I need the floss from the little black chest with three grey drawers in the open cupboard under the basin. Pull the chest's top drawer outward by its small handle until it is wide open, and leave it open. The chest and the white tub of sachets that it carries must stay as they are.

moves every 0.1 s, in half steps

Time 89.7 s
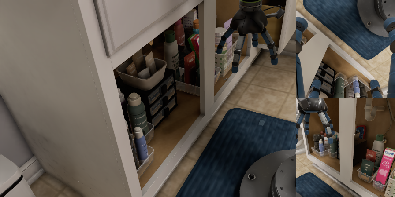C538 R561620447500600500443500418150t500414647i586500647m500586647r414500647e549467440

Rt500501500m500499500r501500500
Rt500503500m500495501r505500501
Rt500524506m500481505r519500505
Rt500530507m500481505r519500505
Rt500529505m500481504r519500504
Rt500519501m500481502r519500502
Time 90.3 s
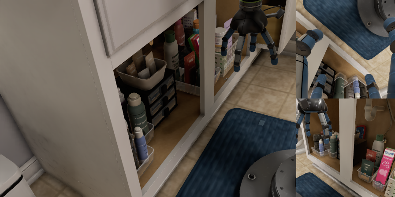C538 R561620447500600500443500418107t500443653i586500647m500566652r434500652e549467440

Rt500511499m500481501r519500501
Rt500509498m500482500r519500500
Rt500508498m500486499r519500499
Rt500510496m500490498r519500497
Rt500511495m500492498r519500496
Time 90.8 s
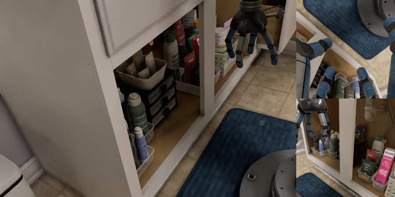C538 R561620448500600500443500418065t500461651i586500647m500542652r462500652e549467440

Rm500494497r518500495
Rm500494497r518500494
Rm500494497r517500493
Rr516500492
R496504500501500502500r516500491
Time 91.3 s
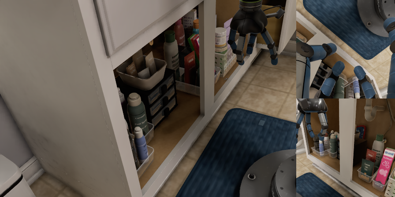C538 R561620448500600500443500418048t500468647i586500647m500533647r489500642e549467440

R477516496505500509500r515500490
R454534492513500517500m500499499r514500489
R427552488521500526500r513500489
R408564490527500532500r512500488
R395572495533500535500r512500487
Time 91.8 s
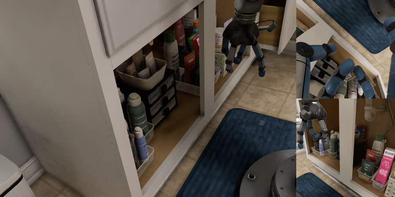C538 R551627446488599509442500418047t500468647i586500647m500531646r510500627e537477428

R390574499533500535500r511500487
R390576504534502532500r508500488
R390574510533502530500r505500490
R391574516532504528500r503500492
R390572527532504526500r501500493
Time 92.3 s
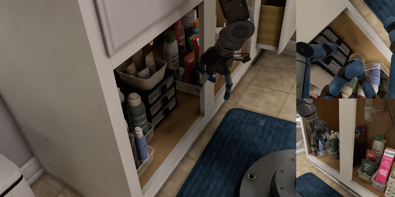C538 R528643448466589531441505419047t500468647i586500647m500531646r521500609e529500408

R393572539530504523500r500500494e520608447
R401566549528504522500r500500494
R420552548524504517500r500500494
R442538539518504512500r500500494
R466520524r499500494
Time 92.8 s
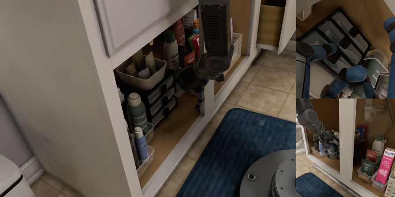C538 R508655457456576547438511422047t500468647i586500647m500531646r522500600e534519400

Rr499500495
Rr499500496
hold
hold
R485508512
R471516524
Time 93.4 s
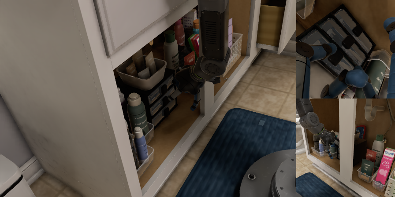C538 R506656459455575549437512423047t500468647i586500647m500531646r521500594e536522400

R458518535
R455514539
R458508531e519518523
R471504524e516510524
R482502514e509504518
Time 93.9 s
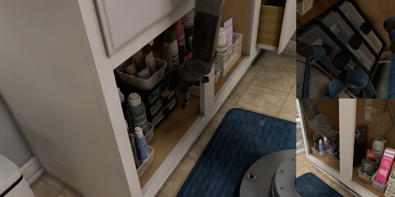C538 R497659465455575549437512423047t500468647i586500647m500531646r521500594e540527404

hold
hold
hold
Rt500510500m500492501
hold
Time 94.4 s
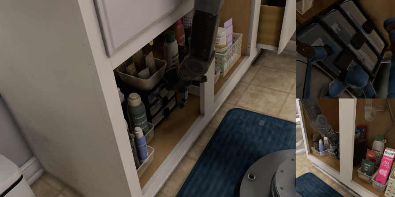C538 R497659466455575548437512423039t500473647i586500647m501528647r521500594e541527405

Rm499492501
Rm498492501
Rt500502500m498492501
Rt500503499m497492500
Rt500504499m496489497
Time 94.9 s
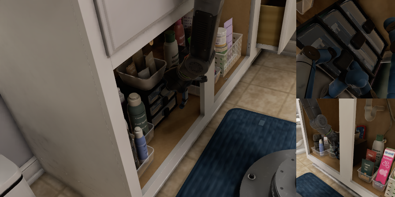C538 R497659466455575548437512423024t500478647i586500647m501518649r521500594e541527405

Rt500504498m496488495
Rt500505498m495490495
Rt500505497m495494496
R501498502
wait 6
R498496501
hold
hold
R500498500
hold
hold
R510498492
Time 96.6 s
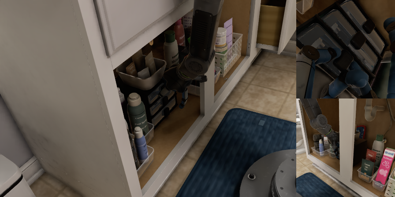C538 R497659466455575548437512423024t500478646i586500647m500519648r521500594e541527405

R521498483
R540498470
R556500457t500500501m502498498
R570500447t500501501m503497497
R580500439m504497497
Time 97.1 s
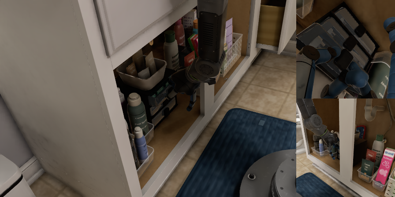C538 R505658460455575549437512423026t500477647i586500647m500519647r521500594e538524402

R580500439t500503500m503496497
R574500446t500504498m502495497
R558500456t500504497m501494498
R545502466
R526500479
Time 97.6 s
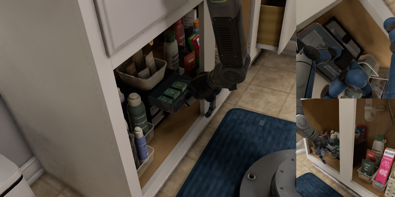C538 R519658450455575549437512423024t500478647i586500647m502518646r521500594e536523397

hold
hold
Rt500499501m497502501
Rt500496503m495505503
Rt500495503m495506504
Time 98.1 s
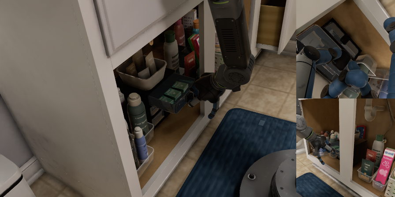C538 R520658448455575549437512423022t500479647i586500647m500517646r521500594e536523397

Rt500499500m497505503
Rt500501499m500501500
R501502502t500502499m502498499
Rm503497498
hold
R500502500m501498499
Rm501497499
Rm501497498
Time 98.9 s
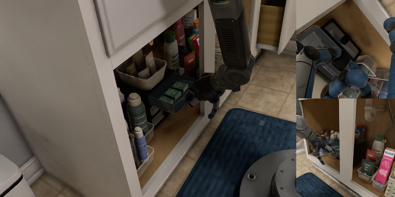C538 R520659449455575549437512423023t500478647i586500647m501518647r521500594e536524397

Rm501496498
Rt500490500m500508499
Rm499508499
Rm499508500
Rm499511502
Rm500508502
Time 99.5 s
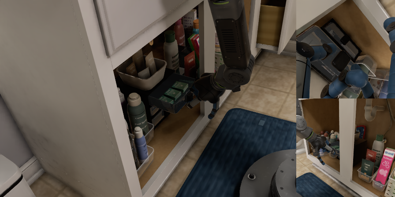C538 R520659449455575549437512423041t500468647i586500647m500526646r521500594e536524397

hold
Rm500502500
hold
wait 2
R523496482e497496499
R547490465e493492492
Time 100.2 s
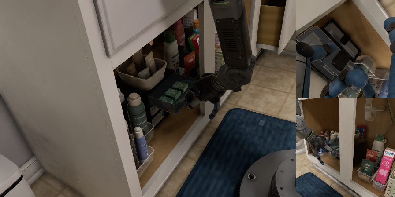C538 R522658447455575549437512423046t500468647i586500647m500531647r521500594e536523397

R568474448e485482484
R575456443e481474477
R568444448e477466479
R551442461
R530460478
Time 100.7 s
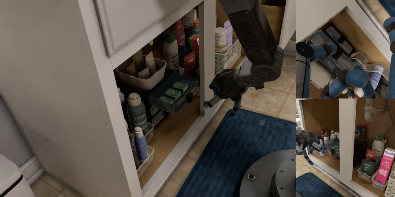C538 R535649437455575549437512423046t500468647i586500647m500531647r521500594e532518393

R513478489
hold
hold
hold
hold
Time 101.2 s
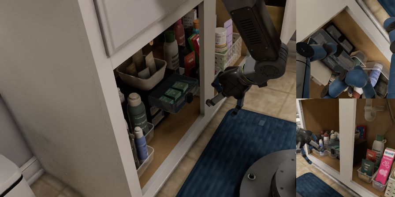C538 R536647437455575549437512423046t500468647i586500647m500531647r521500594e531516392

hold
hold
hold
hold
hold
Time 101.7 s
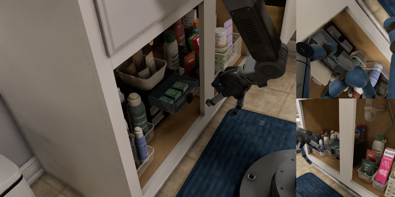C538 R536647437455575549437512423046t500468647i586500647m500531647r521500594e531516392

done
